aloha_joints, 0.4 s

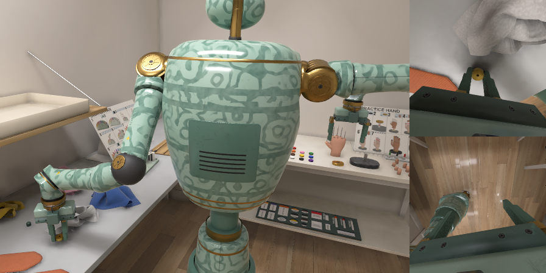R joints 13 95 -23 121 115 -91 57, 319 -439 292, 0 0 -100, 0 -100 0, 110. L joints -41 -3 73 92 69 -91 -27, -139 529 23, 0 1 -100, 42 -91 -1, 25. Torso joints 446. Base. Camera -836 -65 654, 93 16 -32, 17 -98 2
[-0.724, -0.059, 1.272, 1.602, 1.208, -1.586, -0.472, 0.22, 0.223, 1.664, -0.395, 2.115, 2.007, -1.592, 0.996, 1.00, 0.446, 0.000, 0.000, 0.000]

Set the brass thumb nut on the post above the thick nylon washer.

[-0.788, -0.079, 1.270, 1.879, 1.338, -1.817, -0.125, 0.19, 0.222, 1.660, -0.392, 2.114, 2.007, -1.596, 0.998, 1.00, 0.446, 0.000, 0.000, 0.000]
